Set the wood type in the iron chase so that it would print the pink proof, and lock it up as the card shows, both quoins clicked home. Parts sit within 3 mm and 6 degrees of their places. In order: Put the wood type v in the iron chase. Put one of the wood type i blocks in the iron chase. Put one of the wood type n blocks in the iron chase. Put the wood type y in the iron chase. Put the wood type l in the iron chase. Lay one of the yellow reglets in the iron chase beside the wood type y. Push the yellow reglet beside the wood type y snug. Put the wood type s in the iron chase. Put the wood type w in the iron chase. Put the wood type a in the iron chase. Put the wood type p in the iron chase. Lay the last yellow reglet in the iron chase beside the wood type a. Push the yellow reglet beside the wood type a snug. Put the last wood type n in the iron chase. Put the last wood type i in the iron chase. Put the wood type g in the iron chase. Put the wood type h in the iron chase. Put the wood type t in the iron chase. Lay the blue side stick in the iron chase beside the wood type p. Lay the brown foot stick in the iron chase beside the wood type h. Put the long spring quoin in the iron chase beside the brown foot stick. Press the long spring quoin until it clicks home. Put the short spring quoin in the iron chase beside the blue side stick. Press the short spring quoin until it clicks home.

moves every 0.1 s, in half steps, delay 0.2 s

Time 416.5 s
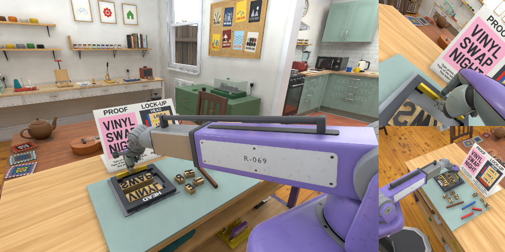C523 R441626427500600500443500582000t516545622i516562622m506535576r492529566l483531558e480571392

R506528496
R504522496
R506512492
R509504487
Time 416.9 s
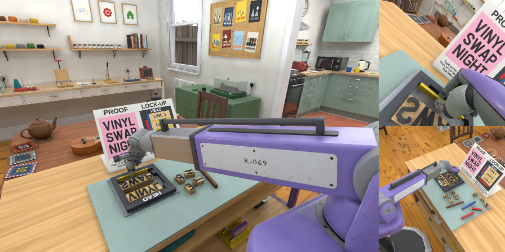C523 R442631427501600499443501582000t516545622i516562622m506535576r492529566l483531558e480574392

R511500483
R513500481
R513500483
R511498487498500498500
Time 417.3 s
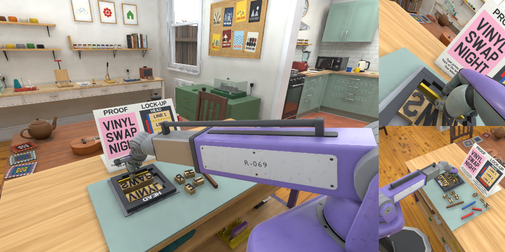C523 R443632424500600499443501582000t516545622i516562622m506535576r492529566l483531558e481575390

R507498490
R504498494
hold
hold
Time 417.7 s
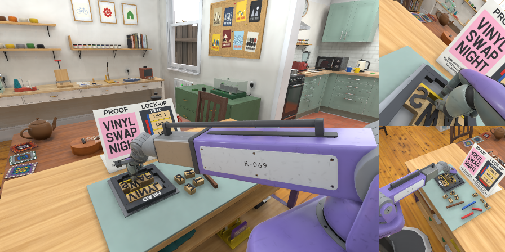C523 R445632422501600499443502582000t516545622i516562622m506535576r492529566l483531558e483575387

hold
Rt500504498i500497499m500499499r500500499
R502500500t501500500i500501500m500500501r500499500l500499500
Rt500499500m501500500r499500500l499500500
Ri500501500m500500499r500500499l500501500
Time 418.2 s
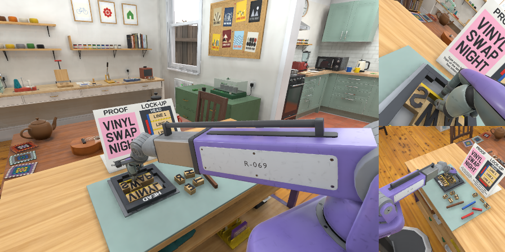C523 R445632422502600499443502582000t516544622i516562622m506535576r492529566l483531558e483575387

Rt500499500i500501500m500500499r500501500l501501500
Ri500501500l501500500
Rt499495500i499505501m500500501l500500501
R500498500t499488500i499507501m500500505r500500503l499501504
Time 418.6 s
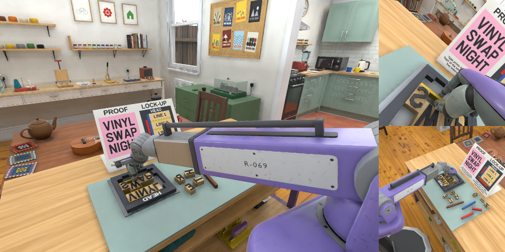C523 R445632422502600499443502582000t517543623i516563622m506535576r492529566l483531558e483575387

R500498504t499488499i500505500m500501504r499502505l500500506
R498494506i500501500m500501504r499502505l500500509
R500488506i500499500m500501503r499501503l500500506
R500480502i500498500r500500503l500501504
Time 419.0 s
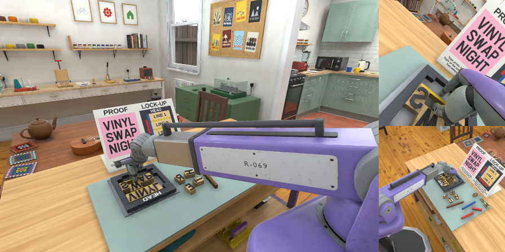C523 R444633422502600499443502582004t516533622i515569623m506536580r492530570l482532562e482575387

R502472500i500497500m500500502r500500502
R502472500m500500504r500500502l500501502
R502482500m500500504r500500502l500501502
hold
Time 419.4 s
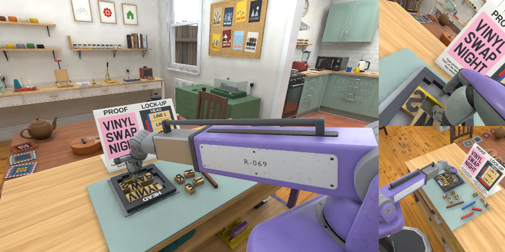C523 R444629423502600498443502582007t515530621i515567623m506536583r491531575l482532567e482573388

Rr500500501l500500502
Rr500500501
Rt500498500i500502500
R502496500496500498500t500494500i500505500l501500501
R504496500490500493500t500491500i500508500
R504494502483500489500t500489500i500510500
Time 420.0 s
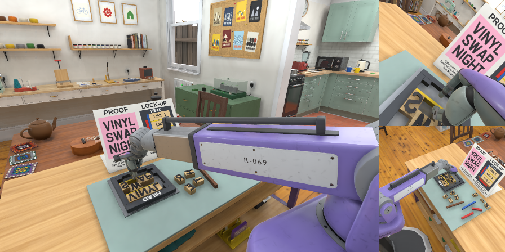C523 R444627423502600499443502582007t515529621i515566623m506536587r491532578l481532570e482571388

R506494502477500484500i500508500
R506492504473500482500t500495500
R506492502471500482500
R504492502473500482500
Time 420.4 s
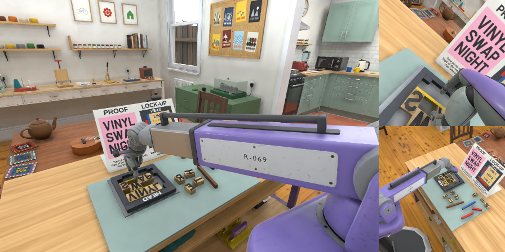C523 R445627422509599488444515581023t515518621i515577623m506537587r492532578l482532570e479568393

R504494500477500484500
R504496500483500489500
R504496500489500491500
R504506500494500496500
